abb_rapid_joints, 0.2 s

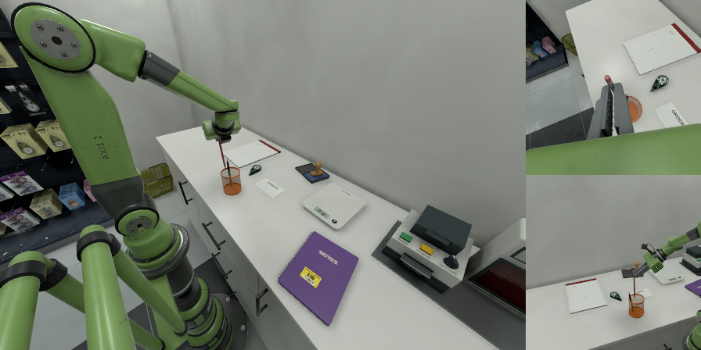R joints 2 1 125 -100 -70 83, 312 168 1127, 19 75 -64, 98 -21 6, 6. Camera 55 -412 1402, 51 63 -59, 78 -63 0
MoveAbsJ [1.7,0.5,124.6,-99.9,-70.1,82.8], vmax, fine, tool0;
g_MoveTo 5.8;

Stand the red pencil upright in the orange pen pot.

MoveAbsJ [1.0,4.9,131.1,-95.6,-62.8,68.5], vmax, fine, tool0;
g_MoveTo 0.0;
